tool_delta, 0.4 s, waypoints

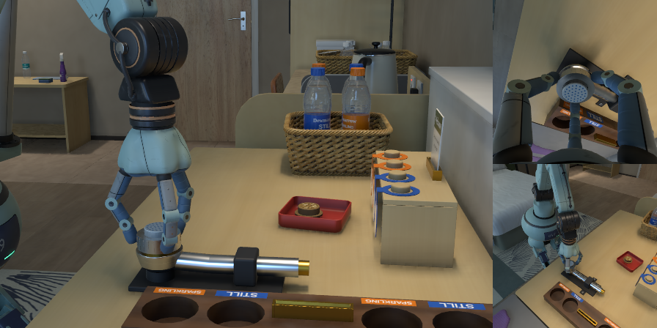R -123 308 804, 0 100 -1, 100 0 -9, 56, tips 0 -35 147, 32 18 147, -32 18 147. Base. Camera 1179, 0 25 97, 100 1 0

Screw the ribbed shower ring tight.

R500500500500500556481t500537482i458475472m542476473 B500500500
